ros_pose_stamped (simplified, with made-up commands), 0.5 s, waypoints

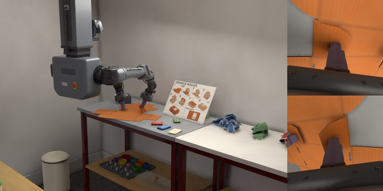R 644 -80 54, -7 39 -92, 20 -90 -40, 0. L 604 92 21, 5 -25 -97, 21 -94 25, 0. Base. Camera -1684 -1734 790, 80 56 -22, 58 -82 0
right_pose: {position: {x: 0.6444, y: -0.0796, z: 0.0543}, orientation: {x: -0.973, y: -0.104, z: 0.013, w: 0.204}}
right_gripper: {position: 0.0000}
left_pose: {position: {x: 0.6042, y: 0.0920, z: 0.0212}, orientation: {x: 0.986, y: 0.109, z: 0.013, w: 0.127}}
left_gripper: {position: 0.0000}
base: {forward: 0.0000, left: 0.0000, turn_left: 0.000}

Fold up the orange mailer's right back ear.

right_pose: {position: {x: 0.6385, y: -0.0528, z: 0.0212}, orientation: {x: -0.986, y: -0.107, z: 0.013, w: 0.131}}
right_gripper: {position: 0.0003}
left_pose: {position: {x: 0.6010, y: 0.0864, z: 0.0412}, orientation: {x: 0.986, y: 0.107, z: 0.013, w: 0.129}}
left_gripper: {position: 0.0001}
base: {forward: 0.0001, left: -0.0001, turn_left: 0.000}
